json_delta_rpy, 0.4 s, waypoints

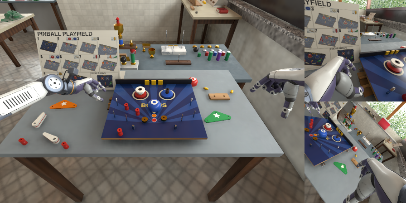R 383 -445 1007, 0 0 -100, 99 10 0, 72, tips 15 -12 123, 15 106 123, 6 43 75, -10 40 66, -21 39 59. L 707 97 860, -11 -63 -77, -99 17 0, 35, tips 15 -12 124, 15 -81 125, 6 -44 74, -10 -40 66, -21 -39 60. Base. Head -13 44. Camera 130 -18 1333, 70 -16 -70, -22 -98 0

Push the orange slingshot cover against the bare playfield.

{"right": {"position": {"x": -0.1, "y": 0.0, "z": 0.0}, "thumb": {"thumb_x": -0.2, "thumb_y": -0.3, "thumb_z": 0.7}, "index": {"index_x": 0.2, "index_y": 0.5, "index_z": 0.0}, "middle": {"middle_x": 0.0, "middle_y": 0.0, "middle_z": -0.1}, "ring": {"ring_x": 0.0, "ring_y": 0.1, "ring_z": -0.2}, "little": {"little_x": 0.6, "little_y": -0.1, "little_z": 0.1}}, "left": {"position": {"x": 0.0, "y": 0.7, "z": 57.4}, "rotation": {"roll": 0.0, "pitch": -0.1, "yaw": -0.1}, "thumb": {"thumb_x": 0.0, "thumb_y": -0.2, "thumb_z": 0.0}, "index": {"index_x": 0.0, "index_y": -0.7, "index_z": 0.6}, "middle": {"middle_x": 0.0, "middle_y": 0.0, "middle_z": 0.1}, "ring": {"ring_x": -0.1, "ring_y": -0.4, "ring_z": -0.7}, "little": {"little_x": 0.4, "little_y": 0.0, "little_z": 0.1}}}
